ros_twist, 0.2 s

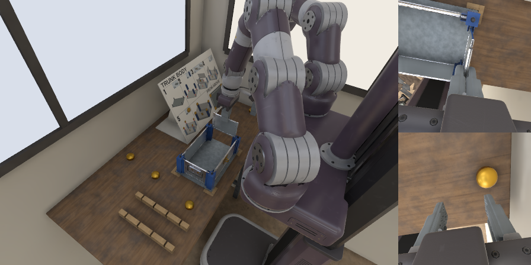R 274 -407 53, 0 0 -100, 1 -100 0, 58. L 322 -131 167, 0 1 -100, 1 -100 -1, 5. Base. Camera 66 523 756, 35 -62 -70, -84 -54 5

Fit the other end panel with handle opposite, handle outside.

right_twist: {linear: {x: 0.000, y: 0.000, z: 0.000}, angular: {x: 0.00, y: 0.00, z: 0.00}}
right_gripper: {position: 0.058}
left_twist: {linear: {x: -0.001, y: 0.001, z: -0.021}, angular: {x: 0.00, y: 0.00, z: 0.00}}
left_gripper: {position: 0.000}
cmd_vel: {linear: {x: 0.000, y: 0.000}, angular: {z: 0.00}}
